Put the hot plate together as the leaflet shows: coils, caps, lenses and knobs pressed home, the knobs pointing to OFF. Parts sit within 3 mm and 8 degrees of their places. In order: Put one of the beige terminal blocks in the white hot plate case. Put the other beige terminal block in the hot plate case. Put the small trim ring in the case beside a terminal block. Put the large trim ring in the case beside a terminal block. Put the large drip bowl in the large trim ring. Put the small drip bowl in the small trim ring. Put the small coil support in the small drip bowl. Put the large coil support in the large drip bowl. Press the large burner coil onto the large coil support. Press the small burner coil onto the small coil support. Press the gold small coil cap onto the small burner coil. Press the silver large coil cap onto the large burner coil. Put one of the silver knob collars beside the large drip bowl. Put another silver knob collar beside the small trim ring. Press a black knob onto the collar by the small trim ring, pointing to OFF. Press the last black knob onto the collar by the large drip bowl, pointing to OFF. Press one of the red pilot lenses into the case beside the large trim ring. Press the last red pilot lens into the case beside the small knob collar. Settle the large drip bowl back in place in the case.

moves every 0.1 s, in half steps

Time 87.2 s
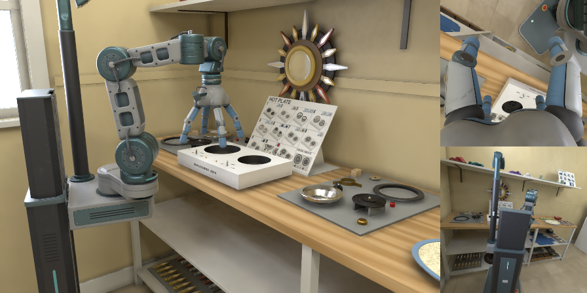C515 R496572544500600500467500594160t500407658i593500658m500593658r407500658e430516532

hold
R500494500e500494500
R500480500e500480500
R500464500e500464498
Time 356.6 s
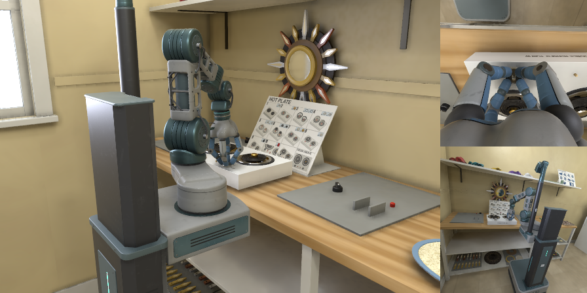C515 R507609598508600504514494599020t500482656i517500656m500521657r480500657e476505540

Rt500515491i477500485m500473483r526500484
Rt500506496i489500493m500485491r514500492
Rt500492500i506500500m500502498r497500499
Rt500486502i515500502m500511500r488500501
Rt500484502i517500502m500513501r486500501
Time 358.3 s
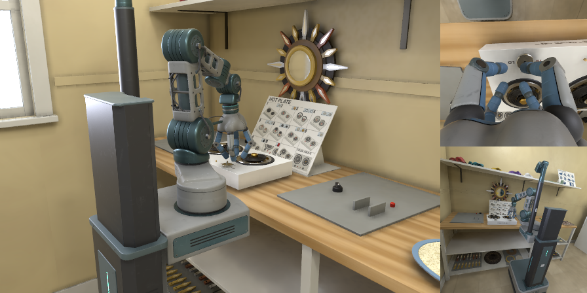C515 R518602595508600504521495598040t500471657i530500656m500530656r470500656e478505538

R631500460498526504500t500507497i489500496m500489496r511500496
R629508458498526502500t500499501i501500501m500501501r499500501
R629512460498524502500t500496502r496500502
R629514460500524502500
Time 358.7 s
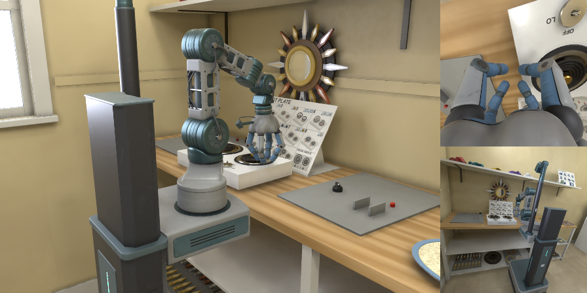C515 R546603586505600501539497592037t500471657i528500656m500528656r472500656e493505544

R629514460500526502500
R627516458500526502500
R627518460498524502500
R627520460500524502500
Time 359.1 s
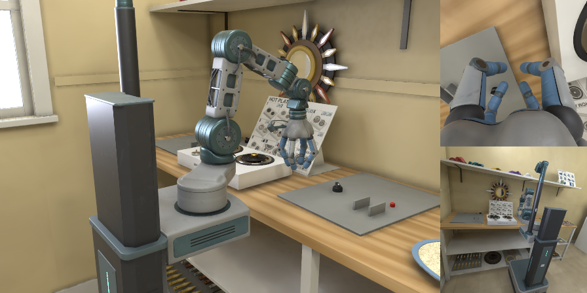C515 R572606577503600500555499583042t500469658i531500657m500531657r470500657e514507549

R625520460500526502500
R614518464500526502500
R596516471500524502500
R570512479500518500500
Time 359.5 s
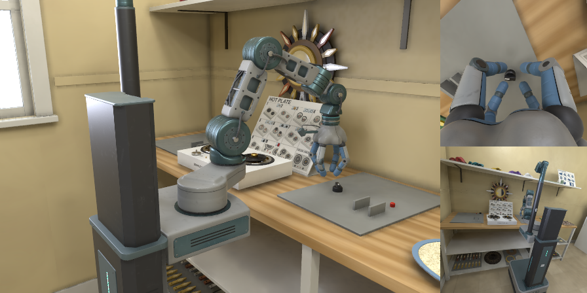C515 R596610570500600499569501572042t500469658i531500657m500531657r469500657e536512549

R546508485500514500500
R524504494
R508500500502502498500
hold
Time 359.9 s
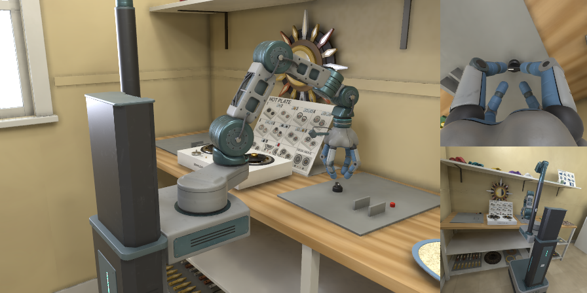C515 R603611568500600499574501567042t500469658i531500657m500531657r469500657e542514548

R498500500
hold
R500510500
R500524500
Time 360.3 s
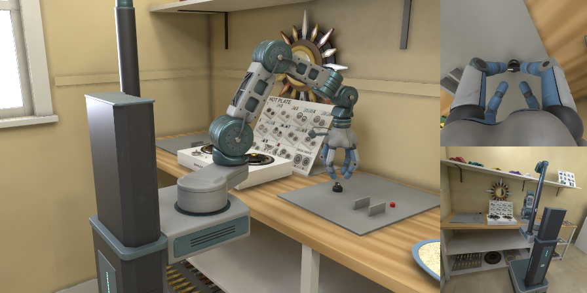C515 R603612568500600500574500568042t500469658i531500657m500531657r469500657e542514548

R500536500500502500500e510514512
R500542500
R498540500
R500532498
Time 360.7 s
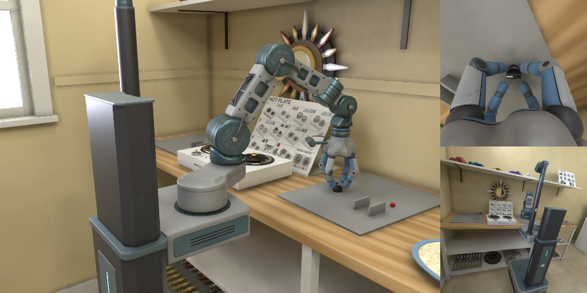C515 R602620568500600500574500567042t500469658i531500657m500531657r469500657e544517550

R502520498t500512500i488500500m500488500r512500500
R500510500t500506498i491500497m500491497r509500497
Rt500504500i496500500m500496500r504500500
Rt500503499i496500499m500496499r504500499
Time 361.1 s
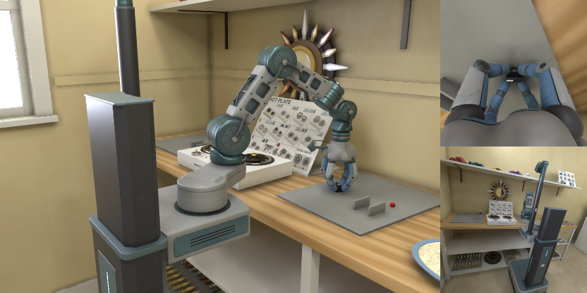C515 R603623568500600500574500567031t500475657i525500657m500525657r475500657e545518550

Rt500513495i482500492m500482492r518500492
Rt500522489i469500483m500469483r531500483
Rt500524486i464500477m500464477r535500477
R500498500t500523487i465500478m500465478r534500478
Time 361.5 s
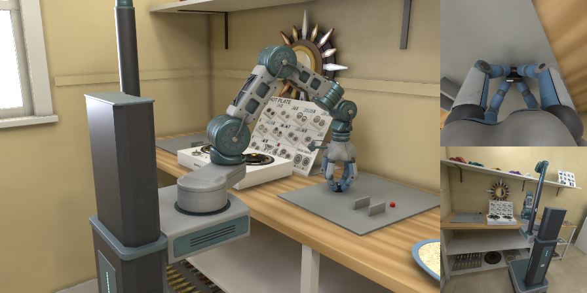C515 R603623568500600500574500567026t500478656i523500657m500523657r478500657e545517550

R500486500
R498466500t500522488
R492438502
R482418506500496500500
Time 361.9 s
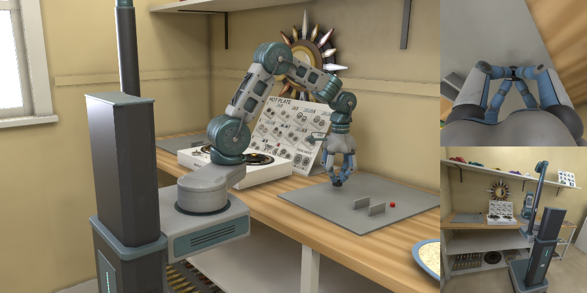C515 R602614568501600500574500567015t500482655i516500654m500516654r483500655e542515549

R462420513500476500500t500518490i473500482m500473482r528500482
R440434519498454502500
R422454525498442502500
R412468529500440500500
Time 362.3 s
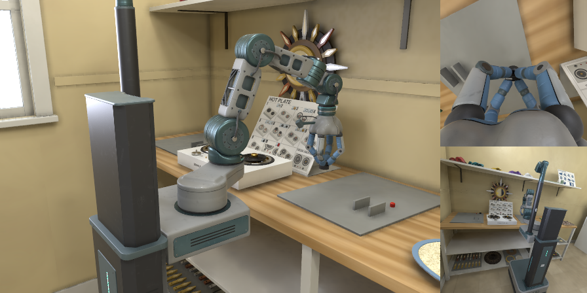C515 R589601572501600500549500587015t500482654i516500654m500516654r483500655e528509548

R408476529500440500500
R408482529500440502500
R408486531498440502500
R408488531500442502500
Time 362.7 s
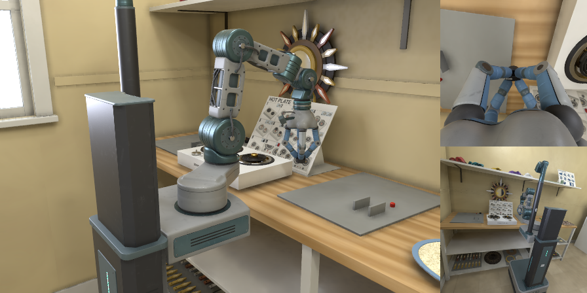C515 R569598579501600500507500600015t500482654i517500654m500517654r483500655e512505546

R406490529500442502500
R408492529500442502500
R408494529500442500500
R408494529500442500500t500517491i473499482m499473482r527499482e442502485
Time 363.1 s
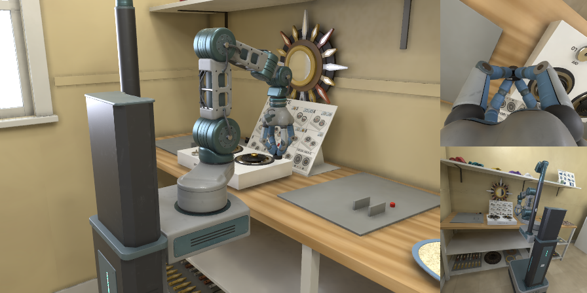C515 R550596585501600500465500594015t500482654i517500654m500517654r483500655e499505542

R408496529498440500500i473499482m499473482r527499482
R408496529498442502500i473499482m499473482r527499482
R408498529500442502500i473498482m499473482r527499483
R406500529500442502500t500516491i473498482m499473482r527498483
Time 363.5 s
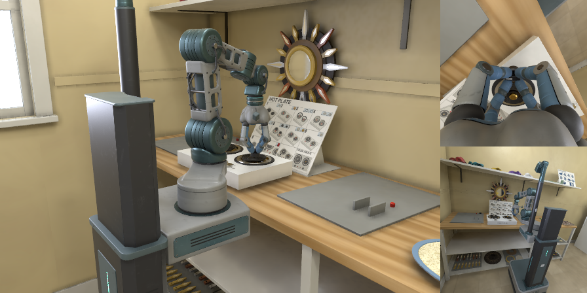C515 R530595591501600500429501570015t500482655i517500654m500517654r483500655e489505538

R406502529500440500500i473498482m499473482r527498483
R408506529500440500500i473498482m499473482r527498483
R420510527500442502500i473498482m499473482r527498483
R434516521500444502500i473498481m499473481r527498482
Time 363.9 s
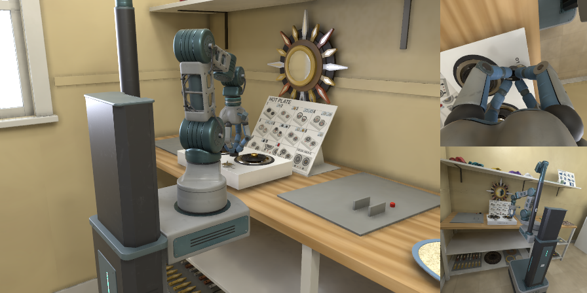C515 R512597597501600500406501534015t500482655i517500654m500517654r483500655e485505536

R458520515500454502500i473498481m499473481r527498482
R476520506502468502500i473498481m499472481r527498482
R492514502502484502500i473498481m499472481r527498482
Ri473498481m498472481r527498482
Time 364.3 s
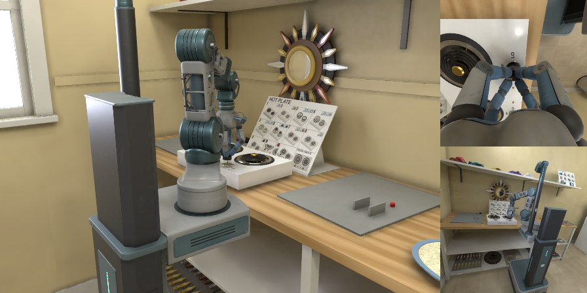C515 R508601599500600500401500515015t500482655i517500654m500517654r483500655e486505536

R502500500500500500500i473498481m498472481r527498482
Ri473498481m498472481r527498482
Ri473498481m498472481r527498482
R500500500i473498481m498472481r527498483
R500504500500498500500i473498481m498472481r527498483
R498508500i472497481m498472481r527497483
R500508500500498500500i472497482m498472481r527497483
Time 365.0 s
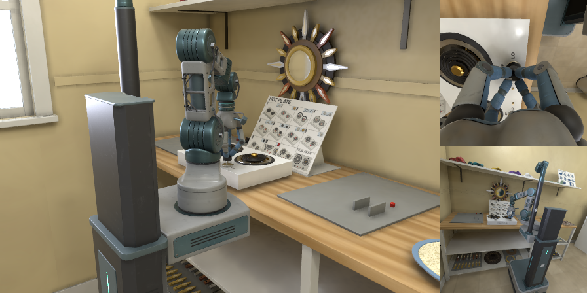C515 R508601599500600500401500513015t500482655i517500654m500517654r483500655e486505537

R500508500i472497482m498472481r527497483
R500510500i472497481m498472481r527497483
R500510500i472497481m498472481r527497483
R500508498i472497481m498472481r527497483
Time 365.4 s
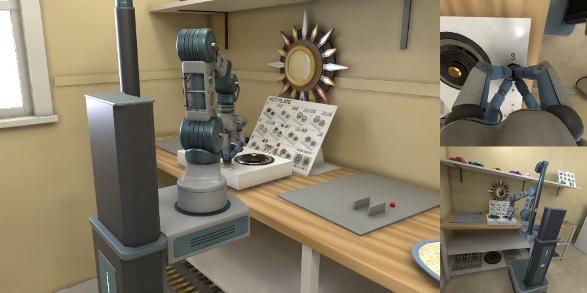C515 R508603599500600500401500513015t500482655i517500654m500517654r483500655e486505538

R500508498i472497481m498472481r527497483
R500510500i472497481m498472481r527497483
R500510500i472497481m498472481r527497483
R500506500i472497481m498472481r527497483
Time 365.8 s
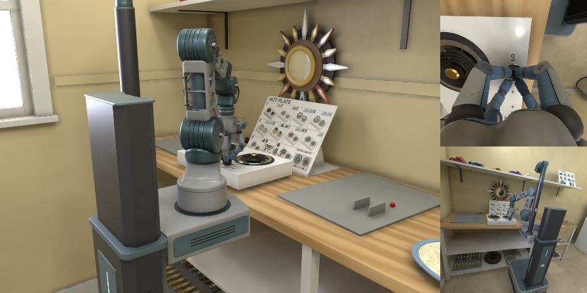C515 R508605599500600501401500513015t500482655i517500654m500517654r483500655e487505539

R500500500t500515492i472497481m498472481r527497483
Ri472497481m498472481r527497483
Rt500516492i472497481m498472481r527497483
Ri472497481m498472481r527497483
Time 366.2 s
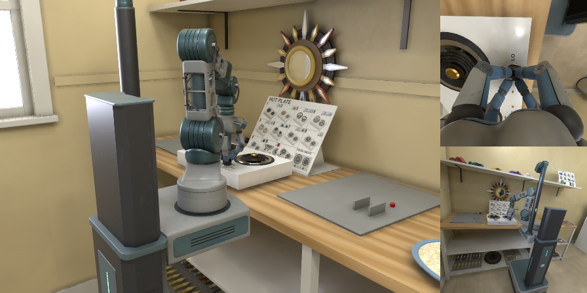C515 R508605599500600500401500513015t500482655i517500654m500517654r483500655e487505539

Ri472497481m498472481r527497483
Rt500515492i472497481m498472481r527497483
R500504500t500521487i466497473m498465473r534497475
R500512500t499522486i464497472m498464471r536497473
R500520498t499523486i464497471m498464470r536497472
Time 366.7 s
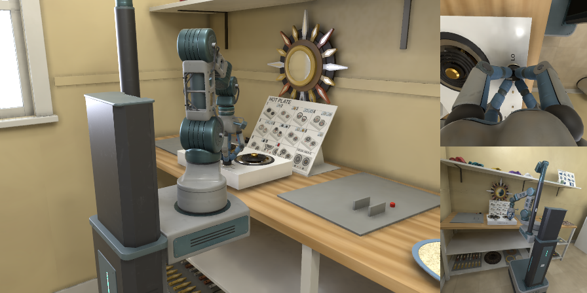C515 R508605599500600501401500513015t500483655i517500654m500517654r483500655e487505539

R500528498i463497470m498463469r537497472
R500530498t500525483i463500471m500463471r538500470
Ri463500470m500462470r539500469
Rt500526483i462500470
Rt500527482i461500469m500461468r540500467
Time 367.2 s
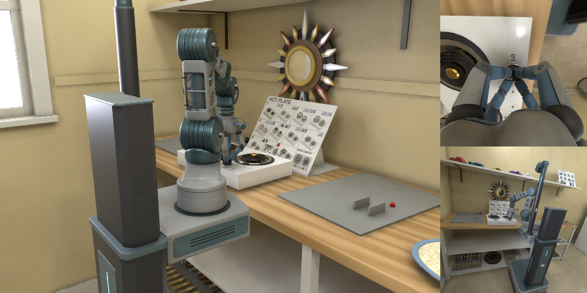C515 R508605599501600502401501513015t500483654i517500654m500517654r483500655e487505539

Ri461500468
hold
R500518500
R502504500t500522486i467500476m500467476r534500475
R500502500t500509495i486500492m500486492r514500492
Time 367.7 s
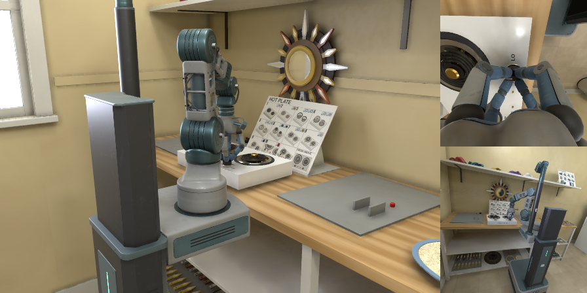C515 R508605599500600501401500513015t500483654i517500654m500517654r483500655e487505538

Rt500499500i501500500m500501500r499500500
Rt500497500i503500500m500503500r497500500
R502502500t500495500i504500500m500504500r495500500
Rt500491502i509500501m500509501r490500502
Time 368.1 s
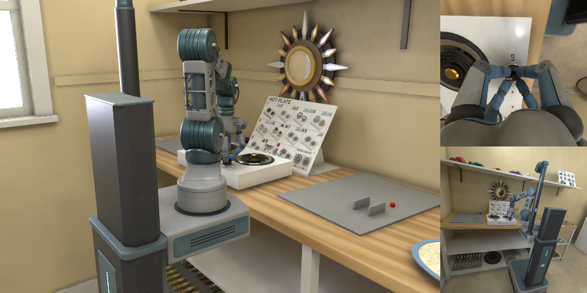C515 R508605599500600501401500513023t500479654i521500654m500521655r480500654e487505539

Rt500489503i511500502m500511502r487500503
Ri510500503m500510503
Rt500496501i505500502m500505502r495500501
hold
Rr501500500
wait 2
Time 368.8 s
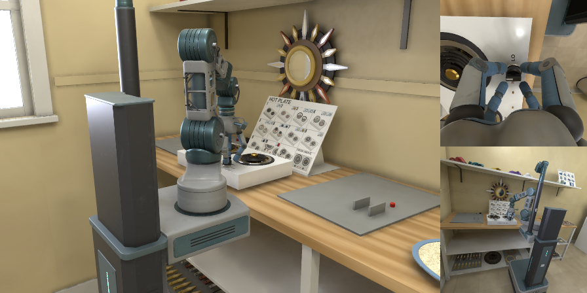C515 R508605599500600500401500513042t500469657i531500657m500531658r469500657e487505539

R500478498
R506454494500504500500r499500500
R530434478500520500500
R559428457500538500500
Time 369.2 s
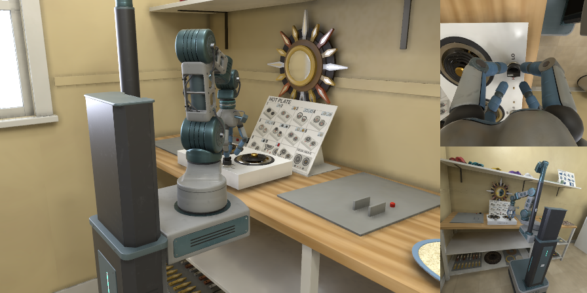C515 R510597597500600501402500519042t500469657i531500657m500531658r469500657e486506534

R583442437500548500500
R595466423498550500500e488510476
R599484417498550500500
R599490413498550500500
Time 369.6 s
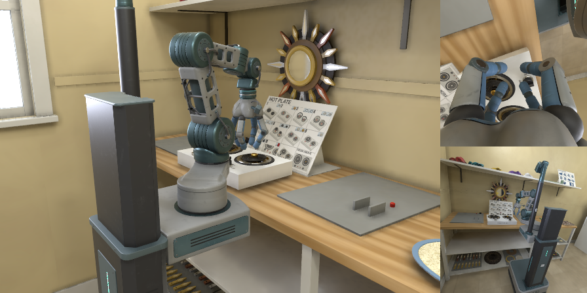C515 R528588582500600501414500551042t500469657i531500657m500531658r469500657e483508527

R599494409498548500500
R595496407498548500500
R591500405498550500500
R589500401498550500500e526498522
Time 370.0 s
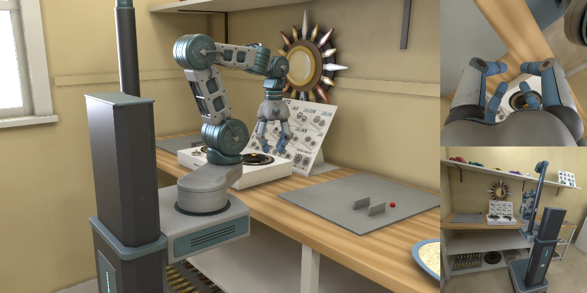C515 R548587563500600500437499578042t500469657i531500657m500531658r469500657e486509529

R587502399498550498500e536494523
R585502399498550498500
R581504395500550498500
R578504391500548500500
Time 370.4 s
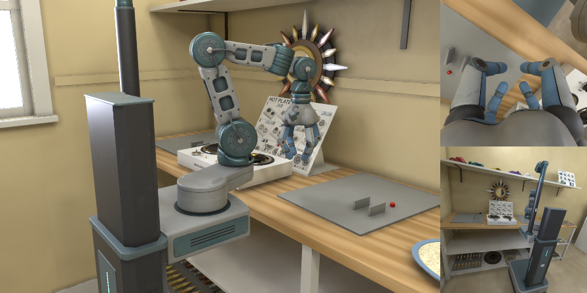C515 R565588541500600501469499595042t500469657i531500657m500531658r469500657e495508532

R574504391498548500500
R570506389498550500500
R566508387498550498500
R564508385498548498500
